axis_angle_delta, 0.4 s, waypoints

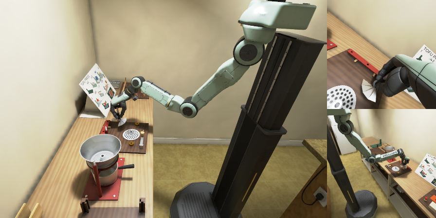R 664 -277 114, 0 0 -100, 100 -8 0, 4, tips 20 44 148, 31 69 150, 8 65 149, -13 49 71. Base. Camera 560 740 809, -15 -83 -53, -99 14 7

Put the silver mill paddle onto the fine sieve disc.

position: -0.1 6.0 6.9; rotation: 0.00 0.10 -0.99 0.5; gripper: 0.0; thumb: 0.2 2.1 -0.8; index: -0.3 -1.3 -0.5; middle: -0.1 -0.8 -0.4; ring: 0.0 0.3 -0.3
base: 0.0 0.0 0.0
